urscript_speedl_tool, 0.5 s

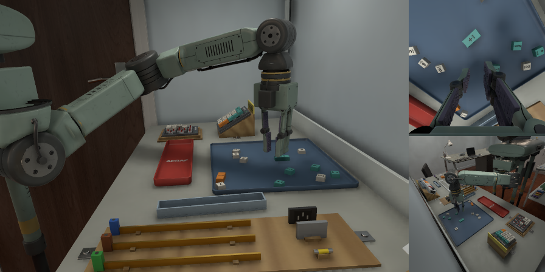R 152 227 641, 0 100 0, 74 1 -68, 25. Base. Camera 288, -2 29 96, 100 6 0

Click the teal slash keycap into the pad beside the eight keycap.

speedl(in_tool([-0.013, 0.074, 0.027, 0.00, 0.01, 0.12]), a=5)
rq_move(201)
set_base([0.000, 0.000, 0.000])
